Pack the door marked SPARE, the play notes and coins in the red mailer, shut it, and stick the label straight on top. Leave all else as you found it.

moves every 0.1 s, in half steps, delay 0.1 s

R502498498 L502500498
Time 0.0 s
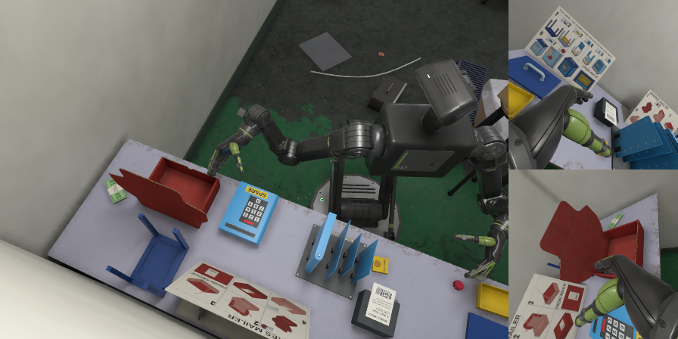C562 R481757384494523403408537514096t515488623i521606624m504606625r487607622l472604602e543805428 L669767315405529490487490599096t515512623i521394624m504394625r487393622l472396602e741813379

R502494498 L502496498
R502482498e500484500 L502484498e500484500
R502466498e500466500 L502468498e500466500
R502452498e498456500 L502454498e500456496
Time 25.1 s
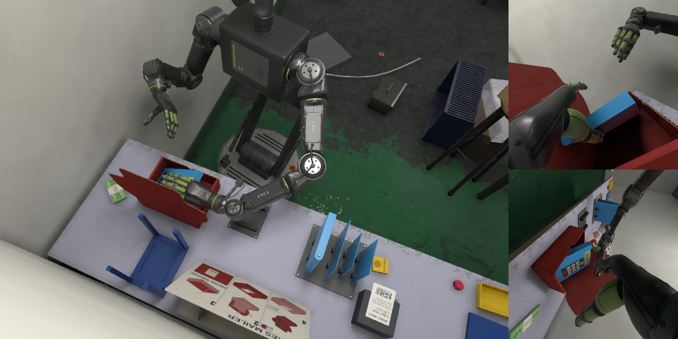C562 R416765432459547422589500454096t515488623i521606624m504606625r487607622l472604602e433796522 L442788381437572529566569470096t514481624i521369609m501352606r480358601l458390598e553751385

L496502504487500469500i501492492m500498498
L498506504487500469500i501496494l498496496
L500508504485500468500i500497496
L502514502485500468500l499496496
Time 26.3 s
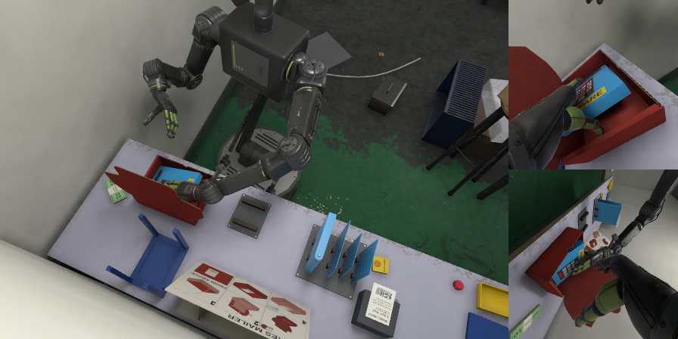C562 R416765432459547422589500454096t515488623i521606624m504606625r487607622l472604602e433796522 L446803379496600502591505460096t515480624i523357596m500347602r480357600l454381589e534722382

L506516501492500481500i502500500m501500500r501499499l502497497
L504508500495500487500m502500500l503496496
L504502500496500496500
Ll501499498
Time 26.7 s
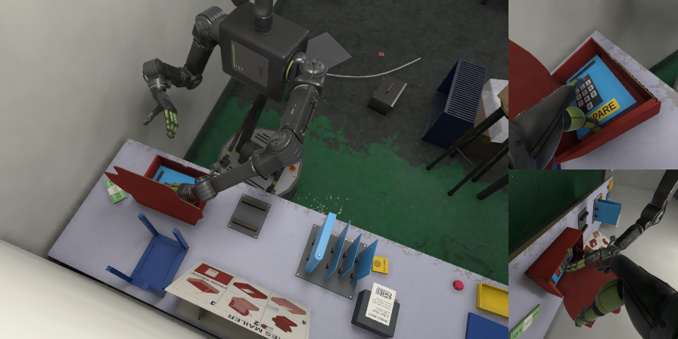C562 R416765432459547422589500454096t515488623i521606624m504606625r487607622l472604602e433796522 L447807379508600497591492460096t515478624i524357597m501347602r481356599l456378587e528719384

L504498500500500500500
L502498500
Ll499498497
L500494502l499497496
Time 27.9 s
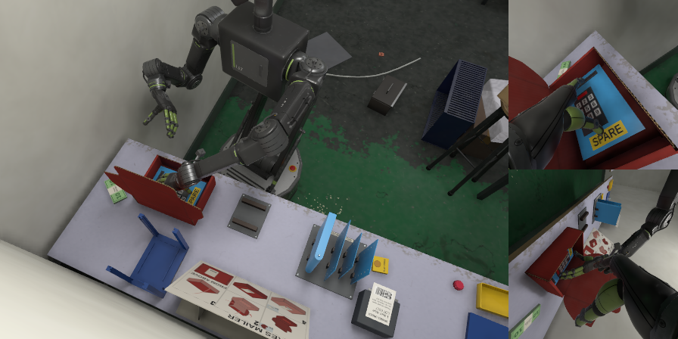C562 R416765432459547422589500454096t515488623i521606624m504606625r487607622l472604602e433796522 L438803387517598493591481462096t515479624i526357597m503347602r482355598l460376585e516715390

L506518499e502526496
L508504499l501501501e511512495
L514500497l501502503
L521498494
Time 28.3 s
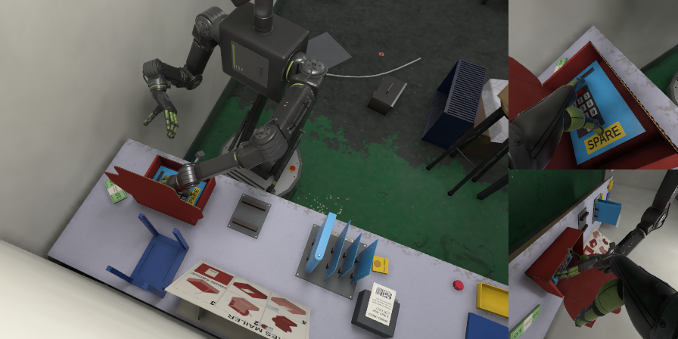C562 R416765432459547422589500454096t515488623i521606624m504606625r487607622l472604602e433796522 L439807387518598493591481462096t515479624i527357597m504347602r482355598l461375583e517720389

L523498492
L521496492
L514498495
hold
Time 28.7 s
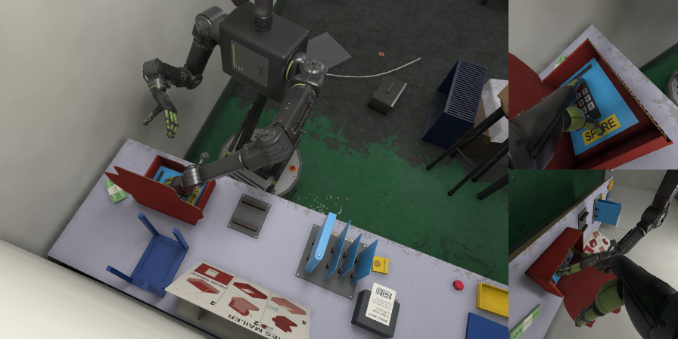C562 R416765432459547422589500454096t515488623i521606624m504606625r487607622l472604602e434796522 L442807385518598493591481462096t515479624i527357597m504347602r482355598l461377585e521719387

L504496500
L502494502
L502488502
L502482502
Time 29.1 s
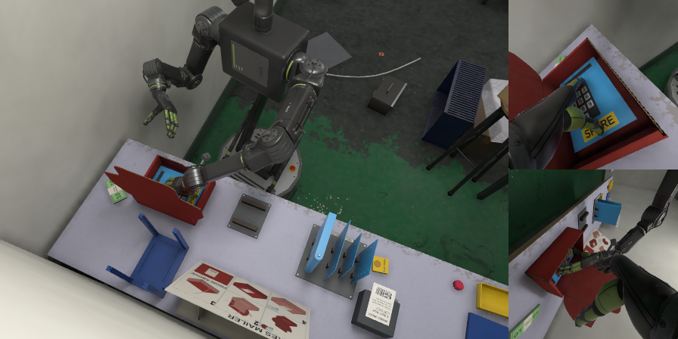C562 R416765432459547422589500454096t515488623i521606624m504606625r487607622l472604602e434796522 L443807385518598493591481462096t515479624i527357597m504347602r482355598l461377585e522719387

L502468502
L499452506502500502500
L495436514503500508500
L496430522505500514500
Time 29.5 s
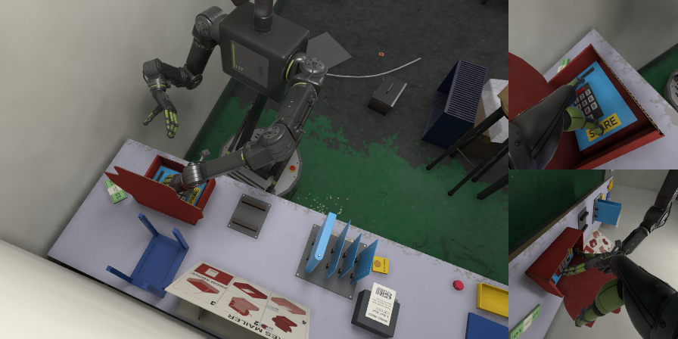C562 R416765432459547422589500454096t515488623i521606624m504606625r487607622l472604602e434796522 L443801385517598493591482462096t515479624i527357597m504347602r482355598l461377585e523715387

L518434518506496519500
L549444509506492519500
L578452501506490519500
L595458497504488516500
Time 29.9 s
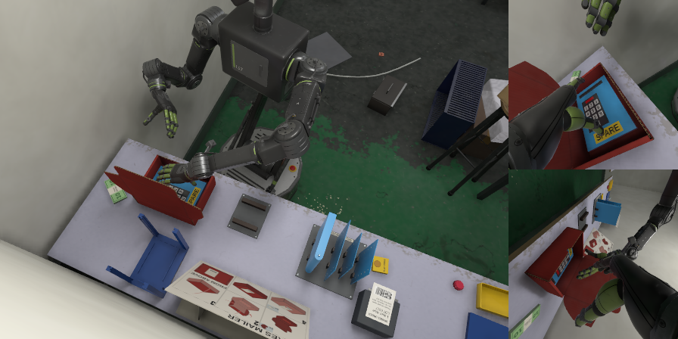C562 R416765432459547422589500454096t515488623i521606624m504606625r487607622l472604602e434796522 L446787389505600497593495464096t515479624i527357597m504347602r482355598l461377585e535706384

L601460493504486516500
L603462496506486517500
L603462496506488517500
L603462496504488516500
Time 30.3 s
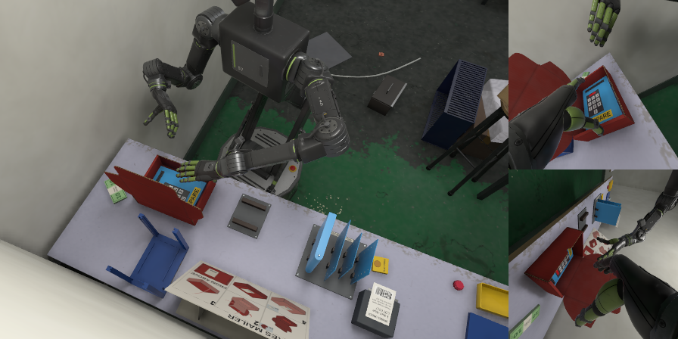C562 R416765432459547422589500454096t515488623i521606624m504606625r487607622l472604602e434796522 L467778388491600501596509474096t515479624i527357597m504347602r482355598l461377585e563702383

L599464497504488516500
L589466498505488514500
L568474498505490511500e589544540
L546482498503494506500e558542529
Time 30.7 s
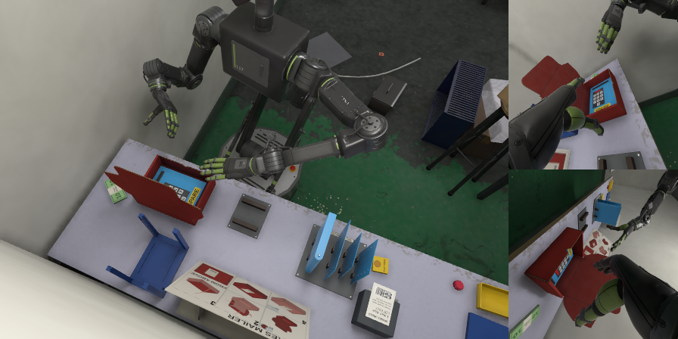C562 R417765432459547422589500454096t515488623i521606624m504606625r487607622l472604602e433796522 L487770387477597503596523484096t515479624i527357597m504347602r482355598l461377585e592707391

L522492498
hold
hold
L500498502
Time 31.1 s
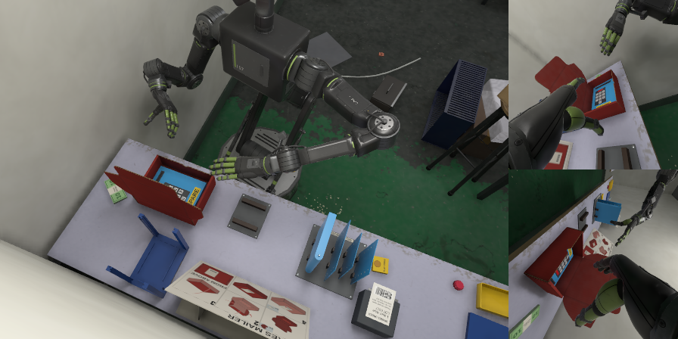C562 R417765432459547422589500454096t515488623i521606624m504606625r487607622l472604602e434796522 L493768386474597503596526487096t515479624i527357597m504347602r482355598l461377585e600713395

L498498502
L480504502498502498500
L457512504499506494500
L437522506497508488500
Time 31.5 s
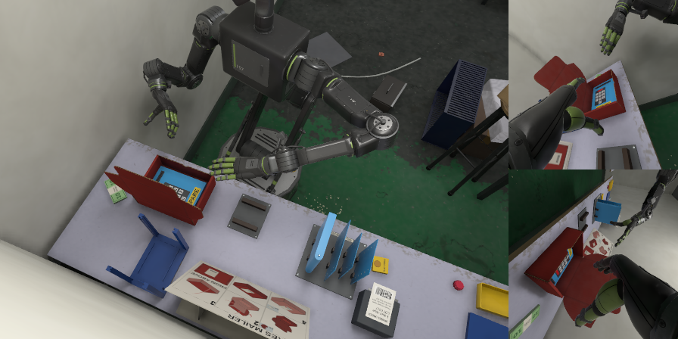C562 R417765432459547422589500454096t515488623i521606624m504606625r487607622l472604602e434796522 L492768386475597503596525486096t515479624i527357597m504347602r482355598l461377585e598712394

L425526505495510486500
L421526505495510486500
L421526507495510487500
L423526507495510487500
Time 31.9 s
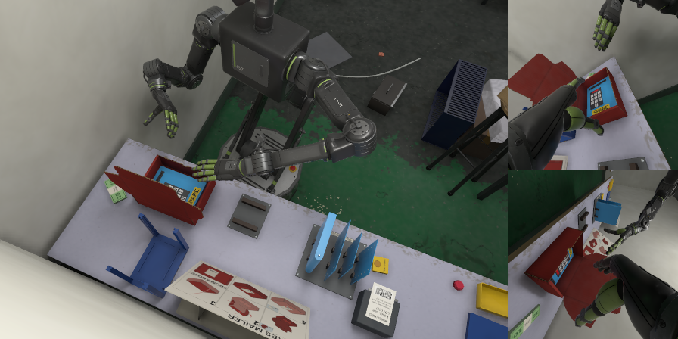C562 R416765432459547422589500454096t515488623i521606624m504606625r487607622l472604602e434796522 L477774387485599503597515479096t515479624i527357597m504347602r482355598l461377585e578706385

L423526507495510487500
L423526507495510487500
L423526507495512487500
L421526507497512488500
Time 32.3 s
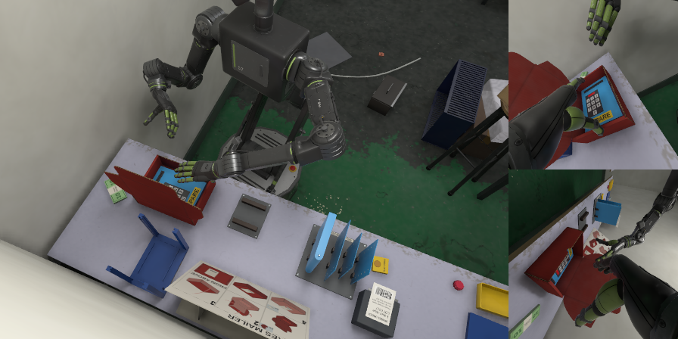C562 R416765432459547422589500454096t515488623i521606624m504606625r487607622l472604602e434796522 L460781388496600500596504471096t515479624i527357597m504347602r482355598l461377585e555705382

L423528505495510487500
L433534504495508486500
L444542501495506486500
L463554492493504485500
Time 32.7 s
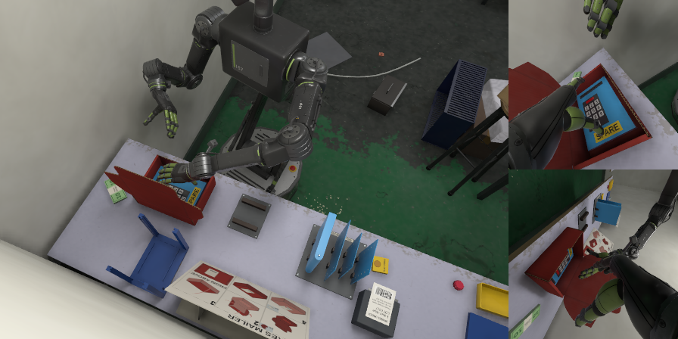C562 R416765432459547422589500454096t515488623i521606624m504606625r487607622l472604602e434796522 L444788389507600498593492463096t515479624i527357597m504347602r482355598l461377585e532710384

L481560488493502487500
L493554489495500491500
L499544494496500496500
L500534498
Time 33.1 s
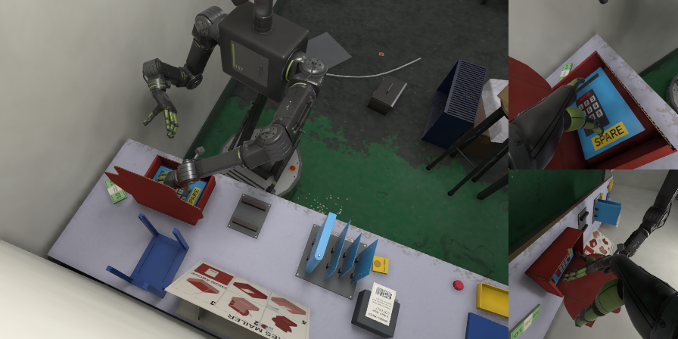C562 R416765432459547422589500454096t515488623i521606624m504606625r487607622l472604602e434796522 L438801387517598494591482462096t515479624i527357597m504347602r482355598l461377585e520718388

L502526500
L506516499
L508504497
L519498494
